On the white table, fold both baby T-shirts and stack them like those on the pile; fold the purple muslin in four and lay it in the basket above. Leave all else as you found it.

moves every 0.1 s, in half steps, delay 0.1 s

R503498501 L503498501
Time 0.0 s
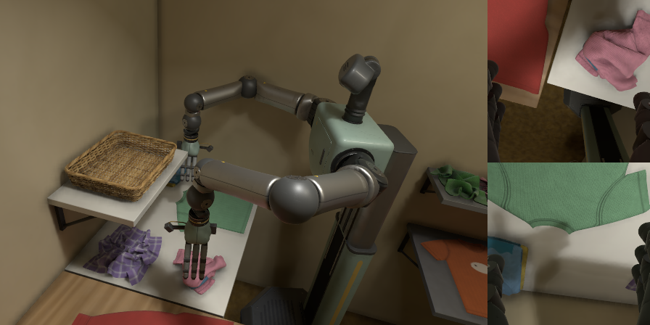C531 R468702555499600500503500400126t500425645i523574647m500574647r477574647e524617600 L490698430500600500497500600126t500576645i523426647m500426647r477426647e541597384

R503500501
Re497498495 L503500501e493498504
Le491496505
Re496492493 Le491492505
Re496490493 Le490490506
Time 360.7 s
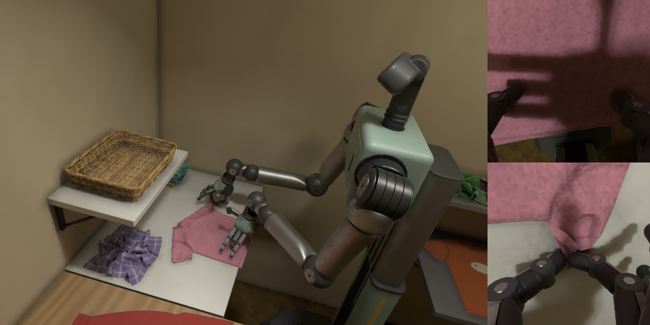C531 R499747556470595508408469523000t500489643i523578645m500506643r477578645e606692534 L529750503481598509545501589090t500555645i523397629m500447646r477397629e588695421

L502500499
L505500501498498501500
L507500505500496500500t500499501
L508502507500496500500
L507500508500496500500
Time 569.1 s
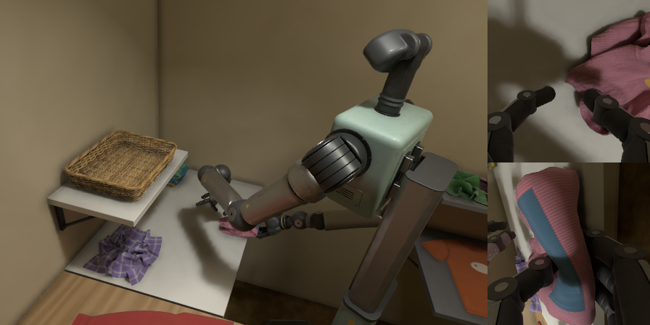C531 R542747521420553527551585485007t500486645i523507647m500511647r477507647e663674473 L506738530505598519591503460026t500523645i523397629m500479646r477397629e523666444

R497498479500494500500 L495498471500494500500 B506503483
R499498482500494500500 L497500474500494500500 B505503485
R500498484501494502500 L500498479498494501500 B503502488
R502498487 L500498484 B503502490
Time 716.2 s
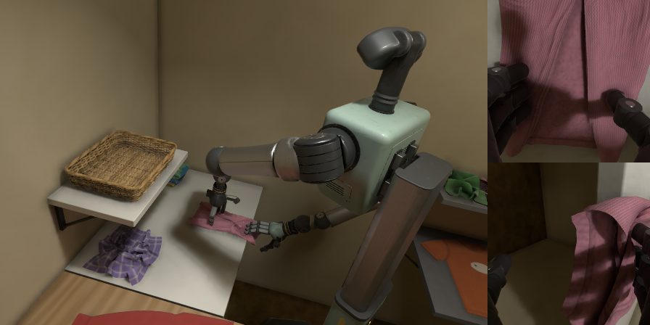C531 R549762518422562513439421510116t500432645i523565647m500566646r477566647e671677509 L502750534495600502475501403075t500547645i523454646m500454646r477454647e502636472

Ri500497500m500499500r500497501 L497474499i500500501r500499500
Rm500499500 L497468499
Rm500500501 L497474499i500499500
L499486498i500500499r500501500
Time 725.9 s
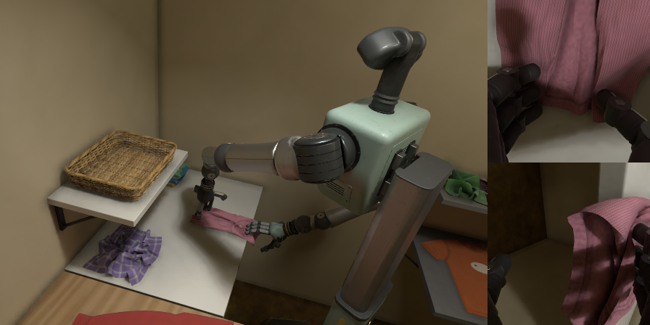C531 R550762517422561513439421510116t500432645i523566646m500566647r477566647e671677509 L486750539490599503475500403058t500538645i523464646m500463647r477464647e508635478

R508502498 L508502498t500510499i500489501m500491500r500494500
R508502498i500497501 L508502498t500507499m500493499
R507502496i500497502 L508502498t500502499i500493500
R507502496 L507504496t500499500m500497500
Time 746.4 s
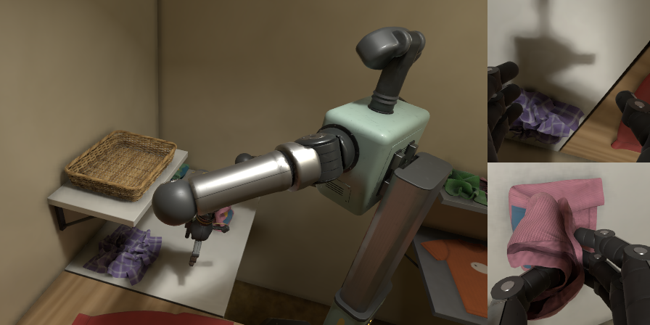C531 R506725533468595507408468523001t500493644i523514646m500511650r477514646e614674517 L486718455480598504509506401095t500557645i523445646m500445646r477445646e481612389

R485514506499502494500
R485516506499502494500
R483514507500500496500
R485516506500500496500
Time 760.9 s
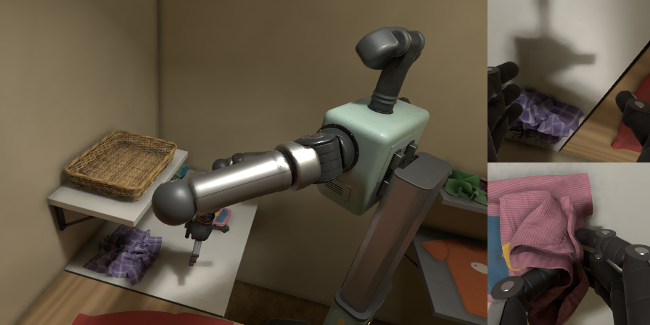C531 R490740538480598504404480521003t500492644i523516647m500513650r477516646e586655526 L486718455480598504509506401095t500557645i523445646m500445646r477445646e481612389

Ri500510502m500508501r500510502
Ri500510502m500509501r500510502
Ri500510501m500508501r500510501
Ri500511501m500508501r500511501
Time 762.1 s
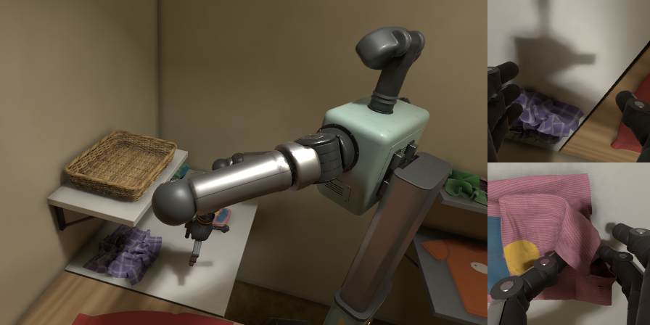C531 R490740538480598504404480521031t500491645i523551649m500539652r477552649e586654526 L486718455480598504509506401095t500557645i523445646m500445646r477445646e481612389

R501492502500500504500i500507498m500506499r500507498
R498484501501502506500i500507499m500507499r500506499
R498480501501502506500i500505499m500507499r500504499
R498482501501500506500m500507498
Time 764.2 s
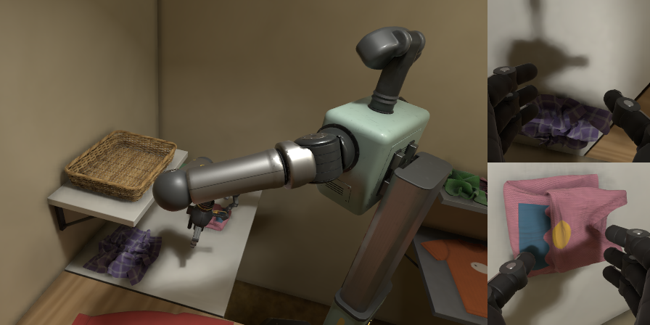C531 R506729534458590510412457519069t500456645i523543646m500543646r477543647e617673528 L485719473482598504501505400063t500544645i523463646m500463646r477463646e477616405

R561500486503500517500 L502500555499506498500t500496500
R560500488503500517500 L502500555497506499500t500495500
R562500487504500514500 L500498556497508499500t500495500
R558498485504500514500 L500498556499508498500t500498500i500501500m500501500r500501500e500500556
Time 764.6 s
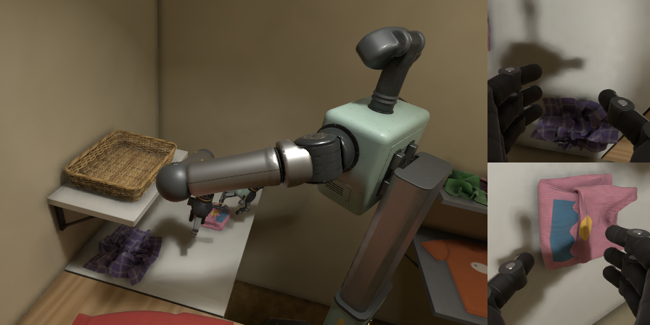C531 R518729531448585512417447518069t500456645i523543647m500543646r477543647e636676533 L485719485483599504496503400055t500539645i523466646m500466646r477466646e476619417

R560500484503500517500 L500500556499506498500t500492499i500505500m500505500r500505500
R559500487503500517500 L501500553500506500500t500499500i500500501m500500501r500501500
R559500487504500514500 L502500552500506500500t500493499i500503500m500503500r500503500
R561502486504500514500 L502500555499506498500t500501500i500498500m500499500r500498500
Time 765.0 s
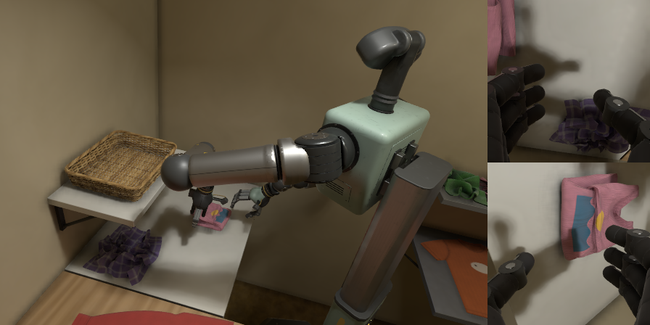C531 R530729528439578513424437517069t500456645i523543647m500543646r477543647e653673538 L484720497484599504491503400048t500534645i523468647m500468647r477469647e477619428

R558510485504500514500 L501504553499506498500m500499500
R558518485504500514500 L501508553499506498500
R558522485505500516500 L499512554499506498500m500499500r500499500
R558524485504500514500 L501512553499506498500
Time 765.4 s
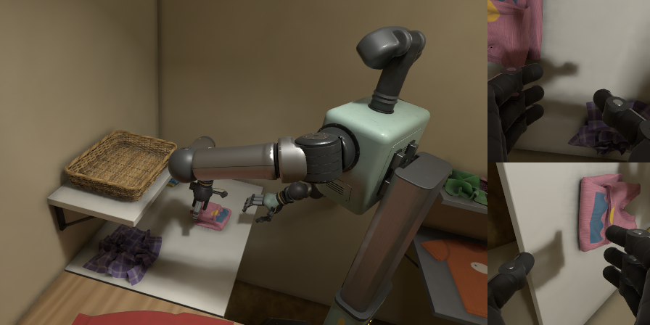C531 R543731525431571515431429516069t500456645i523543647m500543646r477543647e666670540 L484722509486599503486501401049t500534645i523467647m500467647r477467646e479621439

R558524485504500514500e544488496 L501510553499506498500
R560524484504500514500 L501510553499508498500
R558522485504500514500 L498512552
R557522483504500514500 L501512553499506498500
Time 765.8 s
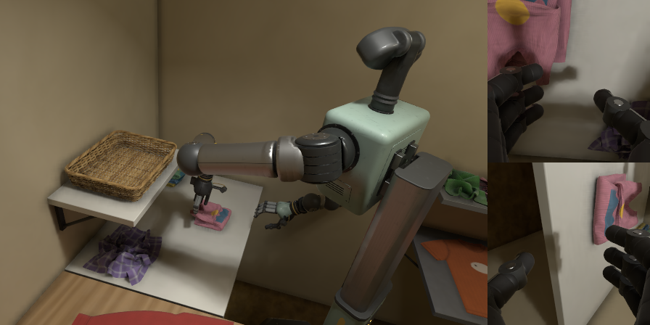C531 R555737522424563517439422514069t500456645i523543647m500543646r477543647e677667538 L483725520488599503481500402049t500535645i523467647m500467647r477467646e483623451

R559524482504500514500 L501510553499506498500
R554522482503500512500 L501510553501506497500
R533512490502500508500 L500510551501506497500
R511504496 L499514549499506498500
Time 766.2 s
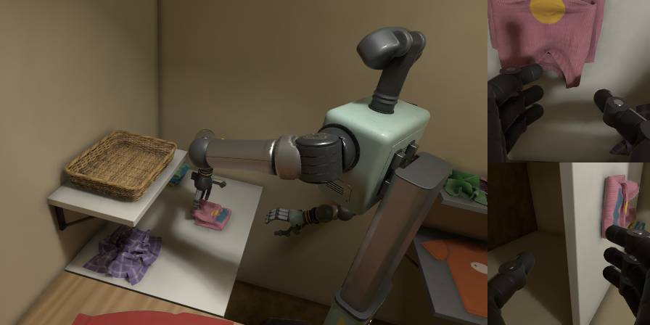C531 R567741519418555518446416512069t500456645i523543647m500543646r477543647e685665535 L483727532490599503477500403049t500535645i523467647m500467647r477467646e489624463

L499520542500504500500
L500524532
L502516515
hold
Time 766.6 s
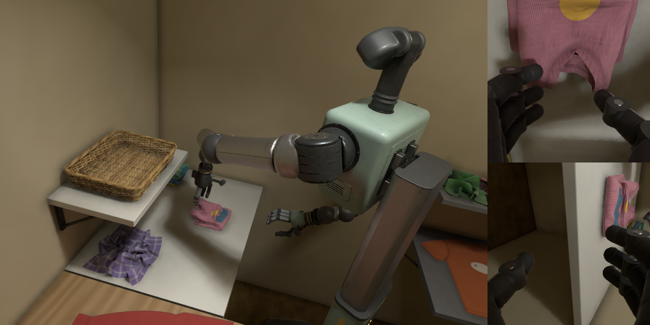C531 R567742519418554518447416512069t500456645i523543647m500543646r477543647e685664534 L483732541490599502475500403049t500535645i523467647m500467647r477467646e498626474

hold
hold
hold
hold
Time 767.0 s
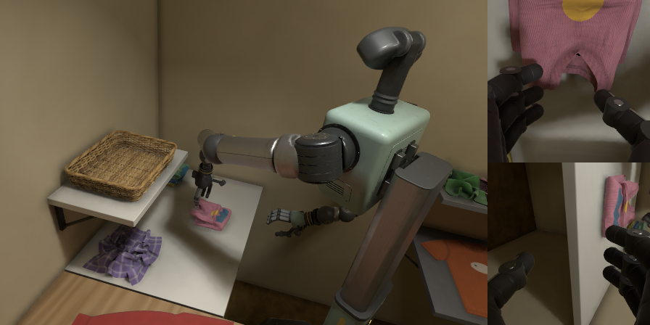C531 R567741519418554518447416512069t500456645i523543647m500543646r477543647e685664534 L483732541490599503475500403049t500535645i523467647m500467647r477467646e499626475

R499500498
R497500499 L500500496
hold
R499500498 L500498496
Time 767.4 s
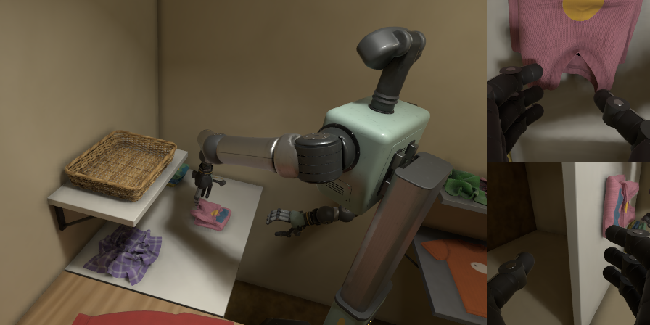C531 R566742519418554518447416512069t500456645i523543647m500543646r477543647e685665534 L483732541490599502475500403049t500535645i523467647m500467647r477467646e499626475

hold
hold
L499504494t500503500i500497500m500497500r500497500
L498510489t500507500i500494500m500493500r500493500
R501498497 L497516488t500510500i500491500m500490500r500490500
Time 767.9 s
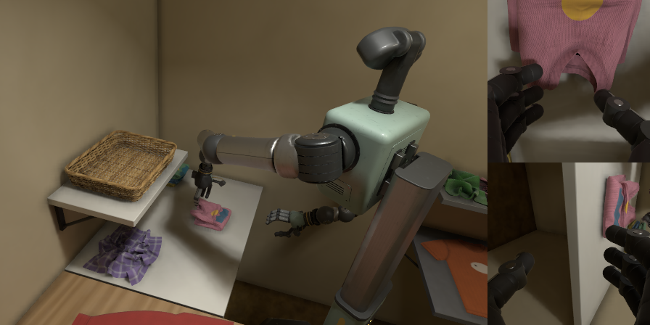C531 R566742519418554518447416512069t500456645i523543647m500543646r477543647e685665534 L482733541490599503475500403050t500535645i523466647m500467647r477467646e499627474

L498516489t500512500i500489500m500489500r500489500
L501518495t500512500i500488500m500488500r500489500
L501520497m500492500r500492500
L502522499
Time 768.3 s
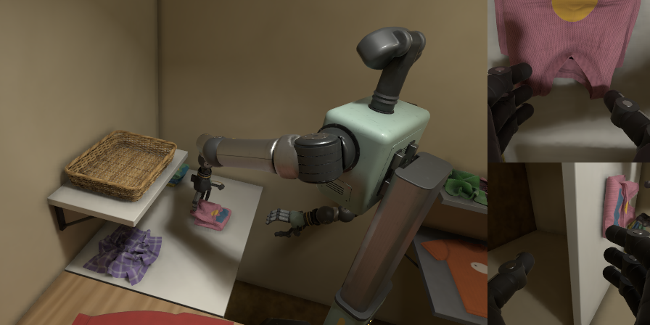C531 R566742519418554518447416512069t500456645i523543647m500543646r477543647e685665534 L482737539490599502475500403074t500546645i523455647m500455647r477455647e499629474

L502522499
L502520499
L500518496
L502516496
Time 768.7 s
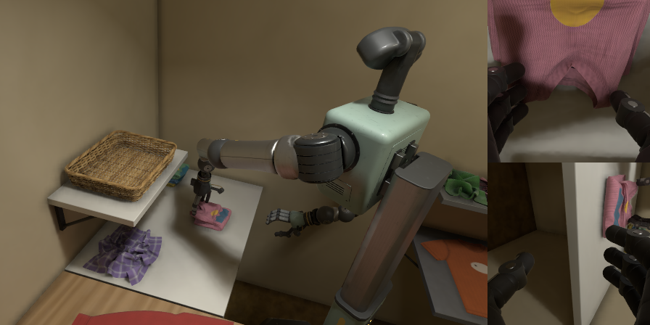C531 R566742519418554518447416512069t500456645i523543647m500543646r477543647e685665534 L482742539490599502475500403082t500551645i523450647m500451647r477451647e503631476

L502514496
L501512497
L501510497
L502506499
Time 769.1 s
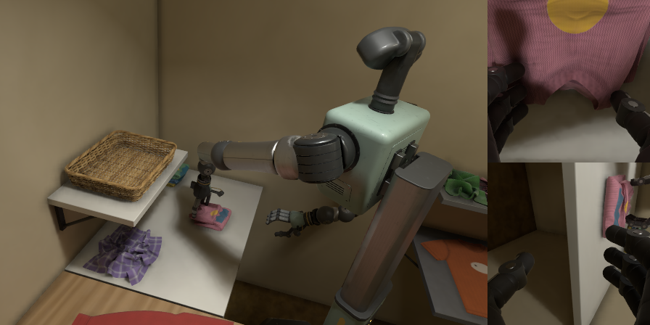C531 R566742519418554518447416512069t500456645i523543647m500543646r477543647e685665534 L482745539490599502475500403083t500551645i523450647m500451647r477450647e506633477

L501504497
hold
hold
hold
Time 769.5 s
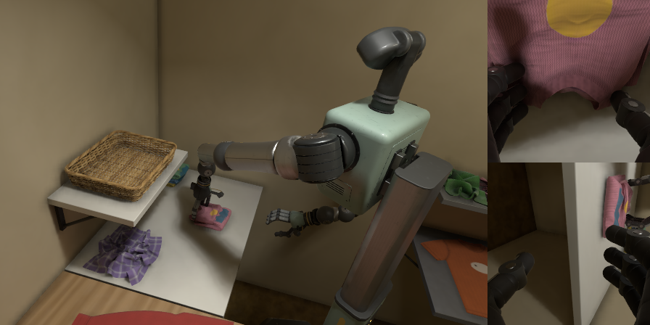C531 R566742519418554518447416512069t500456645i523543647m500543646r477543647e685665534 L482747539490599502475500403083t500551645i523450647m500451647r477450647e507634478

hold
hold
L502496496
hold
hold
L500498496
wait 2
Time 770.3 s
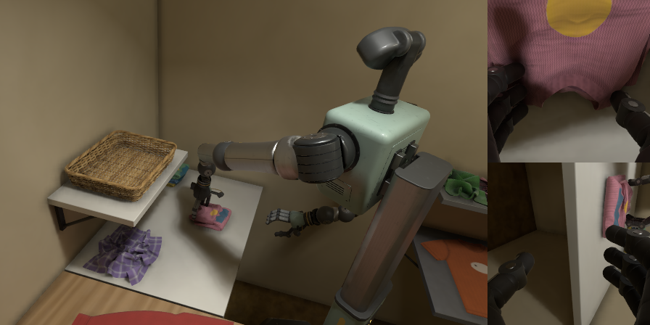C531 R566742519418554518447416512069t500456645i523543647m500543646r477543647e685665534 L482747539490599502475500403083t500551645i523450647m500451647r477450647e507634478

L502500496
hold
L501502497
L501502497
L502502496
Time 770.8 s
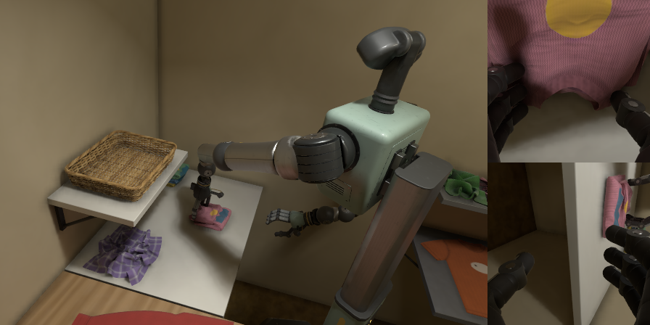C531 R566742519418554518447416512069t500456645i523543647m500543646r477543647e685665534 L482747539490599502475500403083t500551645i523450647m500451647r477450647e507634478

L502502496
L501502497
hold
L502500496
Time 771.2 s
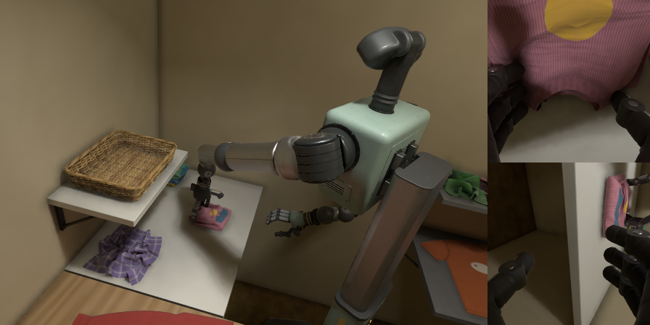C531 R566742519418554518447416512069t500456645i523543647m500543646r477543647e685665534 L482748539490599502475500403083t500551645i523450647m500451647r477450647e508635479

L502502496
hold
hold
hold
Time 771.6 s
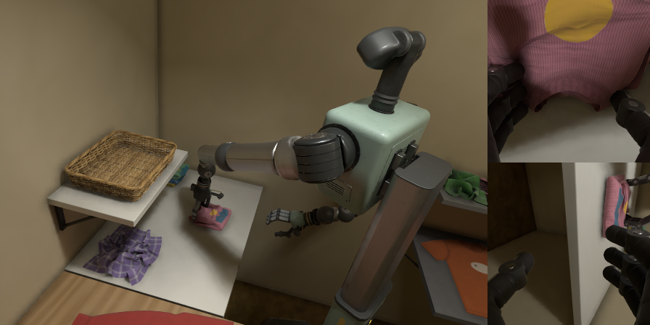C531 R566742519418554518447416512069t500456645i523543647m500543646r477543647e685665534 L482748539490599503475500403083t500551645i523450647m500451647r477450647e509635479

L501500497
hold
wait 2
L501488497
L500478496
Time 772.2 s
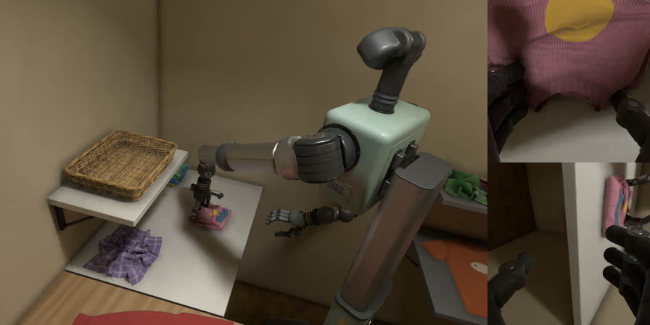C531 R566742519418554518447416512069t500456645i523543647m500543646r477543647e685665534 L482748539490599503475500403083t500551645i523450647m500451647r477450647e509635479

L500472496
L501472495
L507470496
L509470495
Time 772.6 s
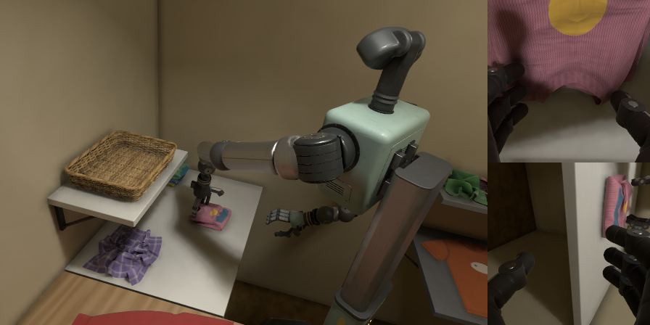C531 R566742519418554518447416512069t500456645i523543647m500543646r477543647e685665534 L482744539490599503475500403083t500551645i523450647m500451647r477450647e504633476

L507482496
hold
hold
L502498499
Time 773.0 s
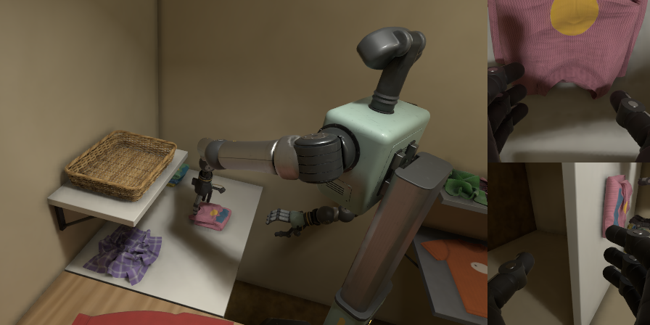C531 R566742519418554518447416512069t500456645i523543647m500543646r477543647e685665534 L483740539490599503475500403083t500551645i523450647m500451647r477450647e501631474

hold
hold
L505486497t500494500i500503500m500503500r500503500
L510476497501500502500t500491500i500507500m500506500r500507500
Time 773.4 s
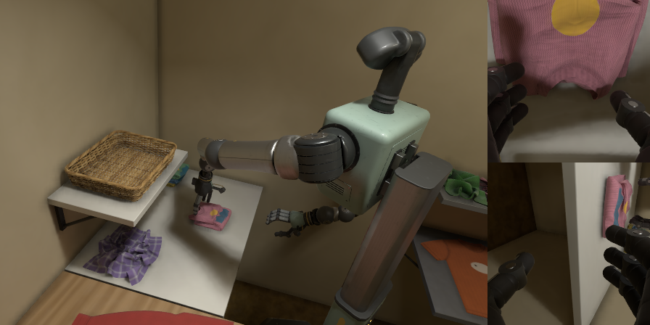C531 R566742519418554518447416512069t500456645i523543647m500543646r477543647e685665534 L483740539490599502475500403083t500551645i523450647m500451647r477450647e501631474

L516478495t500488500i500510500m500509500r500510500
L521488492i500511500m500511500r500511500
L527492494t500494500i500511500m500512500r500512500
L527494494i500505500m500505500r500505500
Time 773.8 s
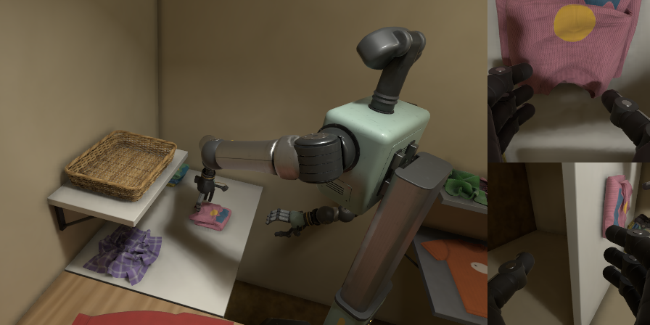C531 R566742519418554518447416512069t500456645i523543647m500543646r477543647e685665534 L487736538489599503475500403064t500541645i523459647m500459647r477459647e498630472

L526494492t500496500i500505500m500505500r500505500
L526494492t500495500i500504500m500503500
L526494492t500499500i500501500m500501500r500501500
L527496494t500493499i500504499m500504499r500504499
